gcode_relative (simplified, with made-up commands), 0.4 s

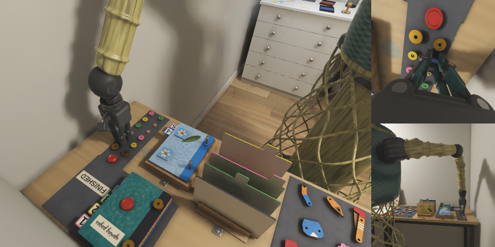R 833 -273 829, 0 0 -100, 57 -82 0, 15. Base. Camera 834 220 1375, -31 -62 -72, -91 42 3

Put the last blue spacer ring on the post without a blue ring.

G91 G1 X-2.3 Y3.8 Z25.5 A0.0 B0.0 C0.0 S11.5
